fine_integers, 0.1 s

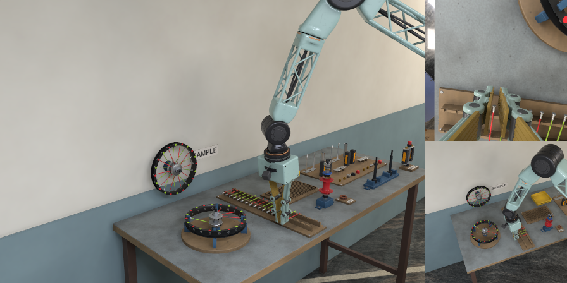R 731 -95 47, -11 -12 -99, 76 -65 0, 10. Base. Camera 802 1319 733, 12 -95 -28, -99 -12 0
73132,-9468,4722,27872,12866,-2246,997,0,0,0

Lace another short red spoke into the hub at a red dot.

72795,-9786,4100,27888,12833,-2233,998,0,3,-1
